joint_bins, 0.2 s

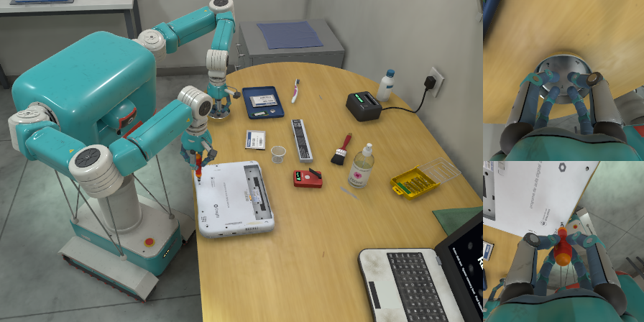R joints 101 40 -65 92 101 -100 -119, 468 -78 878, -2 0 -100, -97 -25 2, 17, tips 0 -16 121, 14 0 122, 0 14 122, -16 0 122. L joints 81 87 -70 140 -85 81 16, 333 292 775, 0 0 -100, 58 -82 0, 22, tips 0 17 123, 17 0 123, 0 -18 124, -17 0 123. Torso joints 249. Base. Camera 921 -764 1674, -30 65 -69, 90 44 3

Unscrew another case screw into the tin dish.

129 131 126 131 131 133 217 4 128 130 126 126 127 126 127 126 123 130 127 126 128 128 128 128 128 128 128 43 128 128 128 128 128 128 128 128 128 128 128 128 128 128 128 128
